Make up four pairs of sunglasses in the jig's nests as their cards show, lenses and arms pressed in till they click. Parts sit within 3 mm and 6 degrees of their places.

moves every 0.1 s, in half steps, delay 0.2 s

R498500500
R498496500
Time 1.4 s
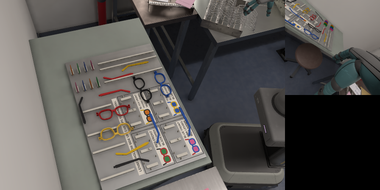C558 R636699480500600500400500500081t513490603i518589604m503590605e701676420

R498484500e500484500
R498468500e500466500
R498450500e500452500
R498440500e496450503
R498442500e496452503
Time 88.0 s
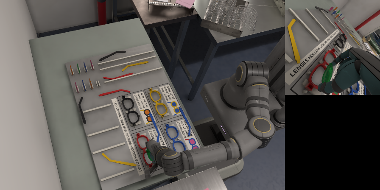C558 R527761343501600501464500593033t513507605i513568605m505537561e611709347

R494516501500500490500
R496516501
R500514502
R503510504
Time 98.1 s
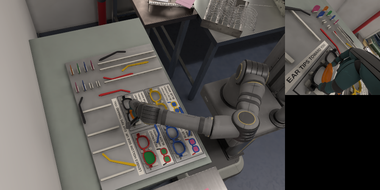C558 R509764387499600501465499594032t513508604i513569606m505537561e598706351

R502504502
hold
hold
hold
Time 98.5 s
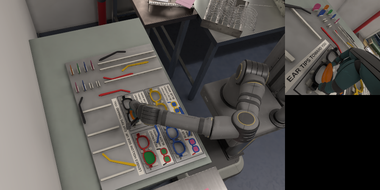C558 R509765387499600501465499594032t513508604i513569606m505537561e598707351

R500500502i500499500
Rt501500500i500499500
Rt500499500i500501500
Rt500498500i500502500
Rt500497500i500503500
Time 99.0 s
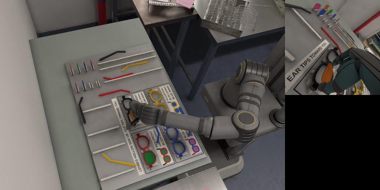C558 R509765387499600501465499594032t513508604i513569606m505537561e598707351

Rt500496500i500504500
Rt500497500i500505500m500500501
hold
hold
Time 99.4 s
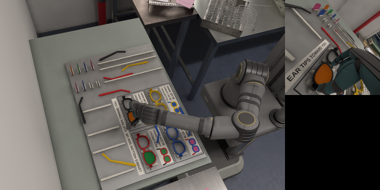C558 R509765387499600501465499594037t513505604i513572606m505537561e598707350

Rm500500501
R496492503
R492480501496500503500
R474472502489498508500e487482508
R446472504476494516500e471468519
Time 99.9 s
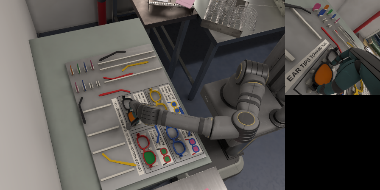C558 R509764387499600500465499594040t513503604i513575606m505536562e598706351

R419476512465490524500e454462529
R400480519458490533500e442456541
R391482531459492539500e439462548
R391486541462496544500e438464554
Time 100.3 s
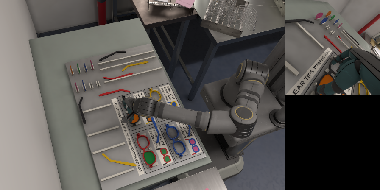C558 R501760387491599488462508592040t513503604i513575606m505536562e594702354

R395488557469500547500e440474556
R403490568473504549500e442480557
R411494580479508548500
R423500591485512547500
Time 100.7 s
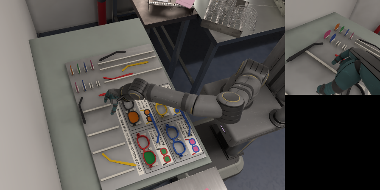C558 R481757393468588465455518587040t513503604i513575606m505536562e582695363

R432506599489518544500e449504561
R446510608490522542500e454534544
R459510599493520535500
R472506581496518529500
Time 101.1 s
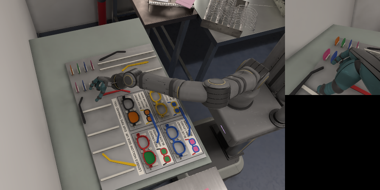C558 R465756409443571459456515588040t513503604i513575606m505536562e572694374

R482502551499512518500
R492500526500506510500
hold
hold
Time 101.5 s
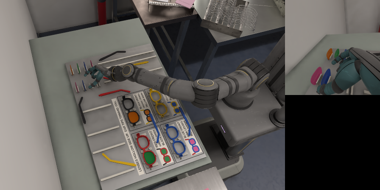C558 R458757424426558464463510592040t513503604i513575606m505536562e567703378

hold
R491520497500500498500
R483538493497500496500
R478544491
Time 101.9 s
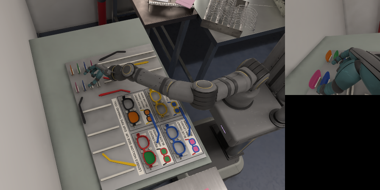C558 R458757425425556465464510593040t513503604i513575606m505536562e566704378

R483536493
R487524496500500498500
R491518497
hold
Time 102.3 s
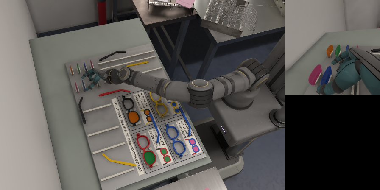C558 R455764424426557464464511593040t513503604i513575606m505536562e564708381

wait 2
Rt500503500i500498500
Rt500505500i500496500
hold
R500500500t500504500i500496500
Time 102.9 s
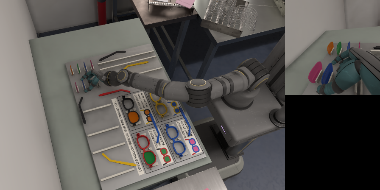C558 R454766423427558464464512593039t513504604i513574606m505536562e563709382

Rt500501500i500499500
Rm500500499
Rm499500500
Rt500501500i500499500
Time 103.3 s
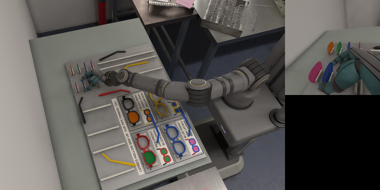C558 R454766423427558464464512593033t513508604i513570606m505536562e563709382

Rt500502500i500498500m500500501
Ri500499500m501500500
R500496500i500499500
R500484500m500500499
R504468501502502500500
R519446503506508499500m500500499
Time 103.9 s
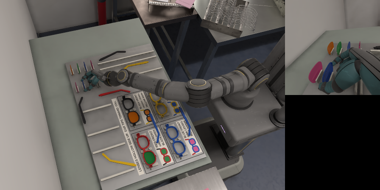C558 R454766423426558464464512593032t513509604i513570606m505536562e563709382

R537430504510514497500
R567438502515522490500
R590452492518526483500
R606472476520522475500
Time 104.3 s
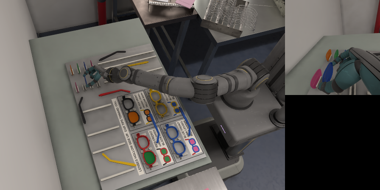C558 R460755424425561474472508596032t513509604i513570606m505537561e568694381

R616488462519516467500
R619510457514510461500
R619520455512506460500
R616524454510502458500
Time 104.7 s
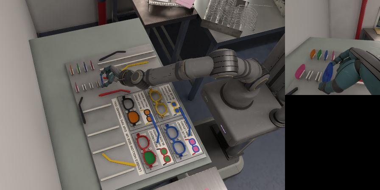C558 R480753419435575490484500599032t513509604i513570606m505537561e578671390

R614524454510498458500e546462507
R614522454509494456500
R614520454507490456500
R615518456507488456500
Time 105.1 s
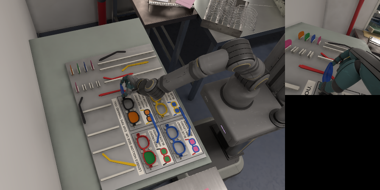C558 R502757411456590495483497599032t513509604i513570606m505537561e586664391

R617516460507486456500
R618514462509484456500
R616510464509482456500
R599506473508482462500
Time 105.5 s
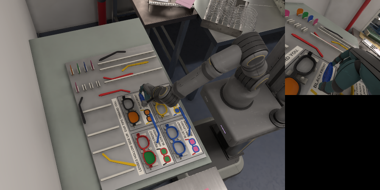C558 R521760404478597496476498597032t513509604i513570606m505537561e592660393

R578504482505486469500
R547502491503492481500
R521502495
hold
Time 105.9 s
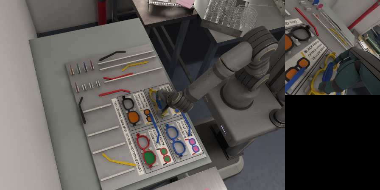C558 R539761399499600500465500594032t513509604i513570606m505537561e598656396

R500500500500500498500
hold
hold
R498508500501502496500
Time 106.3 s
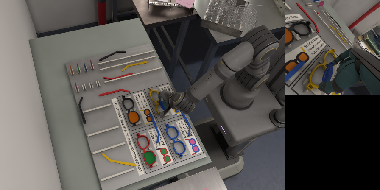C558 R540761399501600501465500594032t513509604i513570606m505537561e599656396

R496516499501502494500
R496520499501502494500
R498518498
R502514500
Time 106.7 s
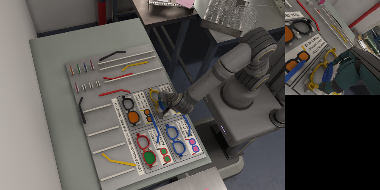C558 R540763399504600501465500594032t513509604i513570606m505537561e598656395

R502510502
hold
hold
hold
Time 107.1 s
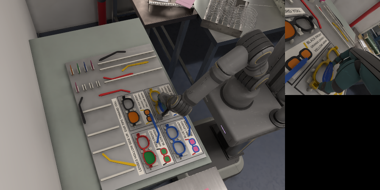C558 R540766399505600501466500594032t513509604i513570606m505537561e595658394

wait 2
Rt500499500i500501500
Rt500498500i500502500
Rt500497500i500503500
Rt500497500i500503500
Rt500496500i500503500m500500501
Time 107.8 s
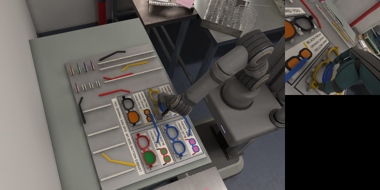C558 R540766399505600501466501594033t513508604i513571606m505537561e595658394

hold
R500498500
R494486501
R484472502499504504500
R457460507492508511500
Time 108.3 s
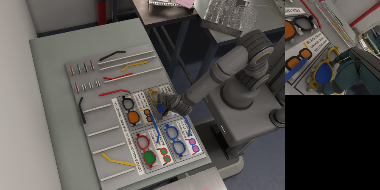C558 R540765399505600501466500594039t513504604i513575606m505536562e596658394

R429456511487514520500
R403452517484516527500
R392450523484518531500
R389448527485516533500
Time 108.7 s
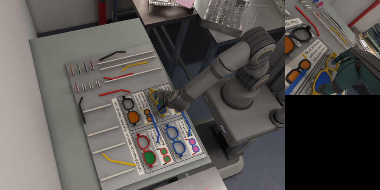C558 R534759399499600497470502595039t513504604i513575606m505536562e597657396

R389450531485516535500
R388458537485514535500e473514498
R385468540485512537500
R383478544488508538500
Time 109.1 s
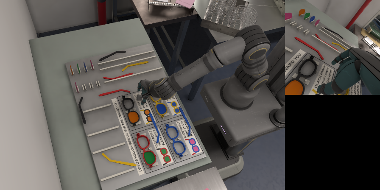C558 R511749404476596488480508598039t513504604i513575606m505536562e592658398

R384486546490506538500
R384492548490504540500
R384500548490500540500
R386516546490496540500
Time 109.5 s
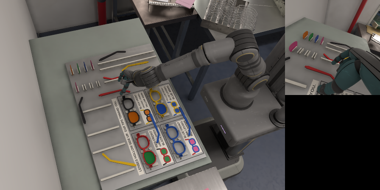C558 R491745411456588483484511598039t513504604i513575606m505536562e586662398

R385532542492492540500
R388552533492486540500
R395562526494482537500
R415558513495480531500
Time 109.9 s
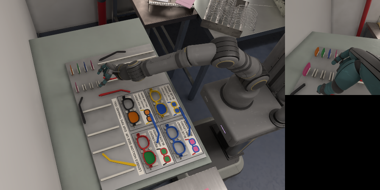C558 R470746419437574477480512597039t513504604i513575606m505536562e575672398

R436544502496482525500
R461524496
R481510497499494508500
hold
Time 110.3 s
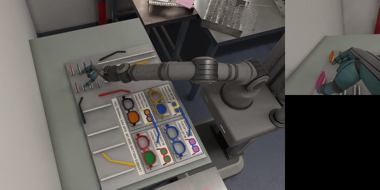C558 R453756423426559467467510594039t513504604i513575606m505536562e564692392

hold
hold
R491520495498500498500
R483538493497500496500
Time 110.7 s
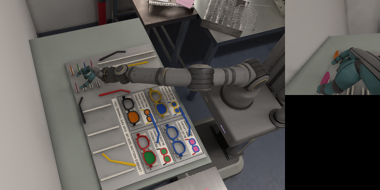C558 R450757422425557465464509593039t513504604i513575606m505536562e563696390

R481544493497500494500
R485536496
R489524496
R493516495
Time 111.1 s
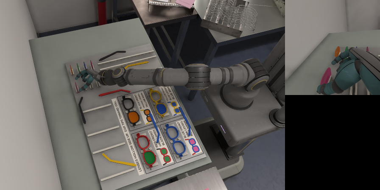C558 R448763421426558464464511593039t513504604i513575606m505536562e561699394

R495510497
hold
hold
hold
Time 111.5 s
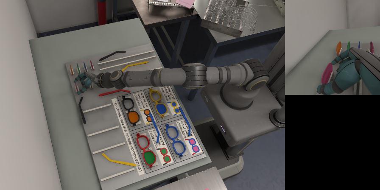C558 R446766420427558464464512593039t513504604i513575606m505536562e559702396

Rt500503500i500499500
Rt500505500i500496500
Rt500505500
Rt500504500i500496500
Rt500501500i500499500
hold
